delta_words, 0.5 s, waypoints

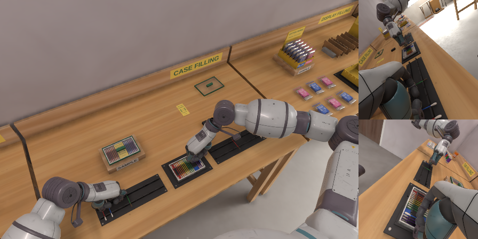R 110 994 569, 2 100 -2, -89 1 -45, 0, tips 24 50 133, 28 65 135, 9 56 79. L -222 994 366, 1 100 -1, -82 1 -58, 0, tips 24 -45 134, 27 -72 135, 9 -54 93. Base. Camera 1025, 3 79 62, 100 -3 0

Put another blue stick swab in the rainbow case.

R left 12 down 2 near 6 tipaway 0t501505498i501496498m500500501 L left 14 down 2 near 8 ccw 1 tipleft 1 open 1t500500500i500501500m500501499 B499500500
